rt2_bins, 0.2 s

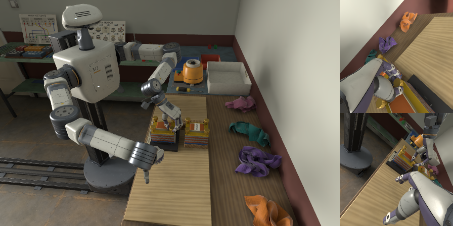R 627 -298 143, 0 1 -100, -41 91 1, 96, tips 15 -10 123, 24 103 125, 6 105 125, -10 40 66, -21 39 60. L 581 -44 134, 0 0 -100, -99 -13 0, 17, tips 16 -30 124, 24 -62 125, 5 -62 125, -10 -40 60, -21 -40 54. Base. Camera 963 -698 807, -41 68 -61, 86 50 -2

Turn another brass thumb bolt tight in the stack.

0 128 128 128 128 128 128 0 128 128 128 128 128 128 128 128 128 128 128 128 128 128 128 128 128 127 129 128 48 250 128 128 128 128 128 128 128 128 128 128 128 127 128 128 127 128 128 128
